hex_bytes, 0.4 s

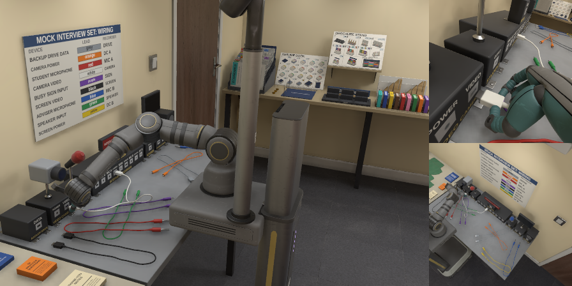R -468 773 1283, -48 85 19, 37 0 93, 8, tips 15 24 91, 15 52 92, 6 38 53. Base. Camera 806, 1 36 93, 100 -4 0

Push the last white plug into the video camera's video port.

85A8008347F3813806FFF800800800800800800800800800800800800
